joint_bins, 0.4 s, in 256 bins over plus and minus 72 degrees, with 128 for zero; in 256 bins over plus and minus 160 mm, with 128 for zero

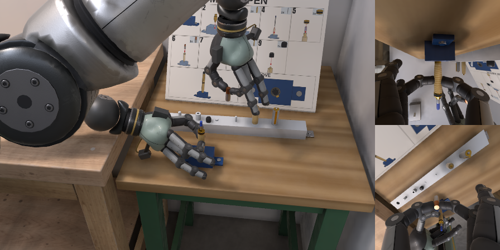R joints -14 125 -5 111 -57 23 -104, 419 -506 955, 1 0 -100, -70 -71 -1, 6, tips 0 -14 129, 23 82 144, 0 10 130, -23 85 142. L joints 66 -14 -104 78 -8 -7 -26, 340 -440 881, -6 -93 -37, 99 -10 9, 7, tips 0 14 128, 23 -77 145, 0 -11 130, -23 -77 145. Torso joints 690. Base. Camera -276 -383 1405, 79 -3 -61, -6 -100 -4

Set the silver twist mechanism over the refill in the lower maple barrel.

152 131 118 155 125 126 115 0 128 128 128 128 127 128 128 128 128 128 126 129 128 128 128 128 128 128 128 0 128 128 128 128 128 128 128 128 128 128 128 128 128 128 128 128
